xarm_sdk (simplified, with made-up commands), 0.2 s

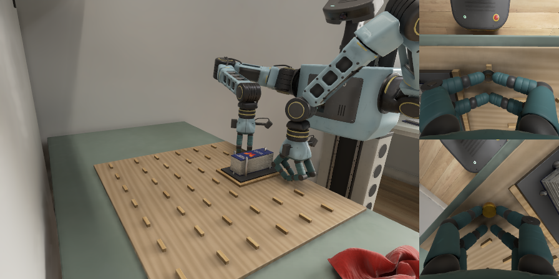R 348 -155 25, 0 0 -100, 66 75 0, 20, tips 19 -18 131, 19 19 131, -19 10 128, -19 -10 128. L 350 70 10, 0 0 -100, -1 100 0, 9, tips 19 12 109, 19 -14 109, -19 -7 108, -19 6 108. Base. Camera 927 516 357, -51 -80 -31, -85 53 3
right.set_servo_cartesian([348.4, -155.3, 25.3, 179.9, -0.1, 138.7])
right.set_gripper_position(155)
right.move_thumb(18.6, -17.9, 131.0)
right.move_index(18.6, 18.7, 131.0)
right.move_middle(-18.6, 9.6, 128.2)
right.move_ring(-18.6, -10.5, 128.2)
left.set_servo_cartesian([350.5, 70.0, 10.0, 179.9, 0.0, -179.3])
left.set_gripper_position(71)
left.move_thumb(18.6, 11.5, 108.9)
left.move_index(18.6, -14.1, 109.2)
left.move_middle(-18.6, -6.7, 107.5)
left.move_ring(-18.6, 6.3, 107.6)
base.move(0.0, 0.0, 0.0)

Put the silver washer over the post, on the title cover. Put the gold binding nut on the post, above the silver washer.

right.set_servo_cartesian([350.0, -157.8, 47.5, 179.9, -0.1, 138.7])
right.set_gripper_position(43)
right.move_thumb(18.6, -12.4, 129.0)
right.move_index(18.6, 9.1, 128.0)
right.move_middle(-18.6, 9.2, 128.0)
right.move_ring(-18.6, -10.2, 128.0)
left.set_servo_cartesian([350.5, 69.8, 28.9, 179.9, 0.0, -179.3])
left.set_gripper_position(0)
left.move_thumb(18.6, 8.0, 106.9)
left.move_index(18.6, -8.9, 106.2)
left.move_middle(-18.6, -4.9, 106.1)
left.move_ring(-18.6, 4.5, 106.2)
base.move(0.1, 0.0, 0.0)
